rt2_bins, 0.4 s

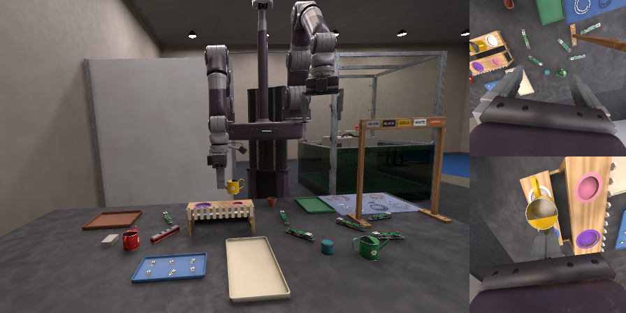R 397 -42 137, 0 0 -100, 93 38 0, 5. L 340 302 373, 0 0 -100, 0 100 0, 94. Base. Camera 1123 322 352, -91 -38 -13, -38 92 -3

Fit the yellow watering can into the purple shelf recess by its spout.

0 129 127 134 128 128 126 255 128 128 128 128 128 128 0 128 128 128
